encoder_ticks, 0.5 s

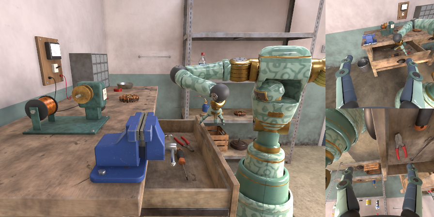R joints 79 77 -90 135 -85 104 -47, 200 -258 883, -47 -16 -87, 29 -96 2, 83, tips 0 -50 96, 0 50 97. L joints 47 33 11 125 -71 88 -111, 332 123 1152, 21 -96 -21, -97 -18 -17, 83, tips 0 50 96, 0 -49 97. Torso joints 338. Camera 992 -191 1162, -90 -33 -27, -34 94 0
2950,2927,1023,3582,1081,3234,1516,83,0,-50,96,0,50,97,2581,2426,2173,3472,1235,3053,789,83,0,50,96,0,-49,97,338

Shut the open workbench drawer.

3017,2653,989,3590,985,3232,1869,83,0,-50,96,0,50,97,2580,2426,2174,3474,1236,3053,789,83,0,50,96,0,-49,97,338
